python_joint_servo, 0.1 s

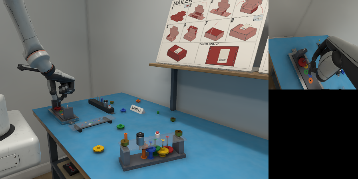R joints -52 15 135 -134 18 138, 405 400 71, 8 4 -100, 82 57 9, 0, tips 24 55 154, 26 77 156, 9 63 91, -14 60 82, -31 59 74. Torso joints 528. Base. Camera 93 -605 361, 61 76 -23, 78 -62 -1
arm.servo_j([-0.914, 0.255, 2.348, -2.333, 0.317, 2.416])
arm.gripper.move(0.000)
arm.move_thumb(0.024, 0.055, 0.154)
arm.move_index(0.026, 0.077, 0.156)
arm.move_middle(0.009, 0.063, 0.091)
arm.move_ring(-0.014, 0.060, 0.082)
arm.move_little(-0.031, 0.059, 0.074)
torso.move(0.528)
base.move(0.000, 0.000, 0.000)

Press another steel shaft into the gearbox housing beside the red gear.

arm.servo_j([-0.927, 0.258, 2.367, -2.407, 0.381, 2.457])
arm.move_thumb(0.025, 0.058, 0.153)
arm.move_index(0.027, 0.074, 0.155)
arm.move_ring(-0.014, 0.060, 0.081)
arm.move_little(-0.030, 0.059, 0.074)
